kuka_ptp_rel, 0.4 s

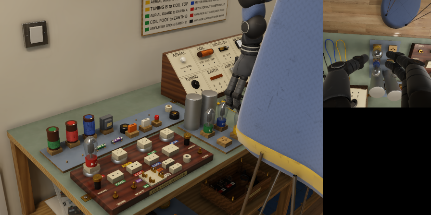R joints 98 59 -123 138 -68 -17 75, 455 -312 144, -1 1 -100, 0 100 1, 45, tips 0 -35 176, 15 33 178, -15 33 178. Torso joints 854. Base. Camera -166 665 670, 65 -62 -44, -68 -73 4

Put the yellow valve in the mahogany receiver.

PTP_REL {A1 -1.29, A2 -0.23, A3 -0.12, A4 -0.76, A5 0.69, A6 -1.03, A7 -0.66}
GRIP(45.5)
